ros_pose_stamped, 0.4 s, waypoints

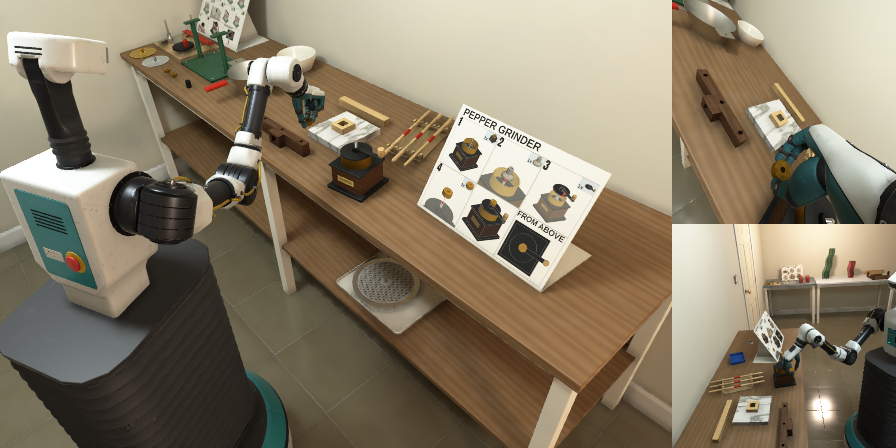R 676 -140 188, 0 0 -100, 100 -2 0, 21, tips 15 28 124, 24 64 125, 6 65 125, -10 43 56, -22 41 51. Base. Camera -467 -807 909, 67 36 -65, 41 -91 -7
pose: {position: {x: 0.6763, y: -0.1397, z: 0.1880}, orientation: {x: -0.713, y: -0.701, z: -0.001, w: 0.001}}
gripper: {position: 0.0211}
thumb: {thumb_x: 0.0149, thumb_y: 0.0283, thumb_z: 0.1243}
index: {index_x: 0.0241, index_y: 0.0639, index_z: 0.1253}
middle: {middle_x: 0.0060, middle_y: 0.0649, middle_z: 0.1254}
ring: {ring_x: -0.0101, ring_y: 0.0434, ring_z: 0.0557}
little: {little_x: -0.0218, little_y: 0.0415, little_z: 0.0512}
base: {forward: 0.0000, left: 0.0000, turn_left: 0.000}

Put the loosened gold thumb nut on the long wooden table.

pose: {position: {x: 0.6769, y: -0.1287, z: 0.0715}, orientation: {x: -0.724, y: -0.690, z: 0.000, w: 0.002}}
gripper: {position: 0.0062}
thumb: {thumb_x: 0.0169, thumb_y: 0.0457, thumb_z: 0.1195}
index: {index_x: 0.0228, index_y: 0.0563, index_z: 0.1232}
middle: {middle_x: 0.0064, middle_y: 0.0571, middle_z: 0.1222}
ring: {ring_x: -0.0102, ring_y: 0.0437, ring_z: 0.0555}
little: {little_x: -0.0211, little_y: 0.0406, little_z: 0.0521}
base: {forward: 0.0001, left: -0.0001, turn_left: 0.000}
